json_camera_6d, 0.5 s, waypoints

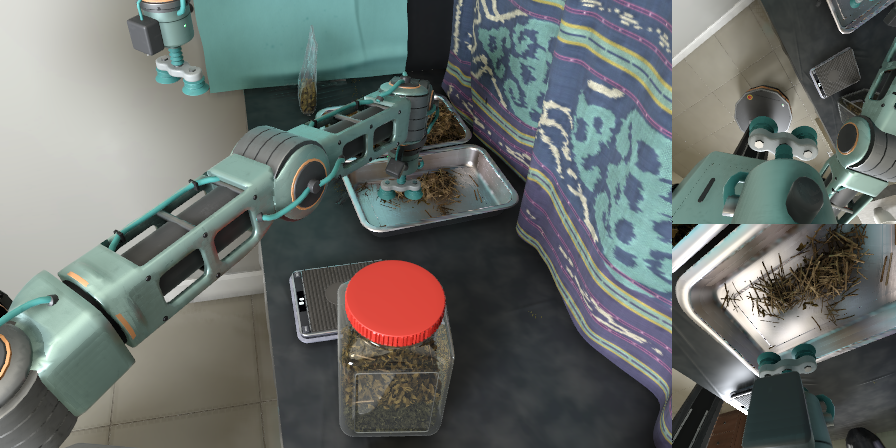R 114 -54 1094, 1 73 68, 100 0 -1, 40. L -193 -177 770, 1 73 69, 81 39 -43, 40. Camera 777, -1 -73 -69
{"right": {"position": [0.114, -0.054, 1.094], "rotation": [0.004, -0.684, 0.729, 1.000, -0.001, -0.007], "gripper": 0.040}, "left": {"position": [-0.193, -0.177, 0.770], "rotation": [0.581, -0.566, 0.585, 0.814, 0.392, -0.428], "gripper": 0.040}}

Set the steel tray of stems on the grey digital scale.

{"right": {"position": [0.115, -0.014, 1.133], "rotation": [0.011, -0.698, 0.716, 1.000, 0.002, -0.012], "gripper": 0.040}, "left": {"position": [-0.193, -0.177, 0.770], "rotation": [0.580, -0.566, 0.585, 0.814, 0.392, -0.428], "gripper": 0.040}}
